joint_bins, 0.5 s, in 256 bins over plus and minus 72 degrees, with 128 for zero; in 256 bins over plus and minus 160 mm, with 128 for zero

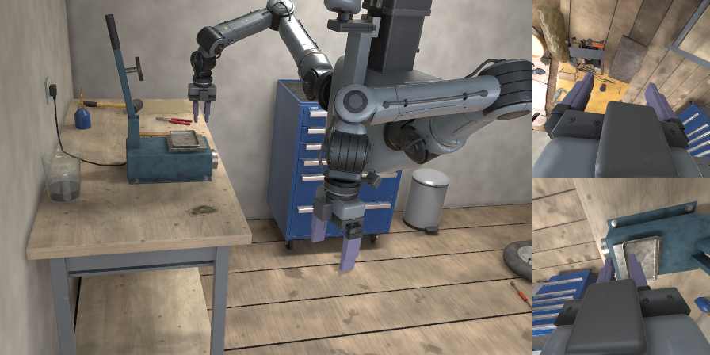R joints 3 122 -13 114 -67 25 37, 346 -525 232, 1 0 -100, 98 -21 1, 28. L joints -18 129 19 108 -74 34 126, 423 435 297, 0 0 -100, 0 -100 0, 94. Torso joints 476. Base. Camera 948 1107 837, -43 -79 -43, -89 44 8

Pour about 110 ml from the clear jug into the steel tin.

128 128 128 128 128 128 128 76 128 128 128 128 128 128 128 255 128 181 144 135
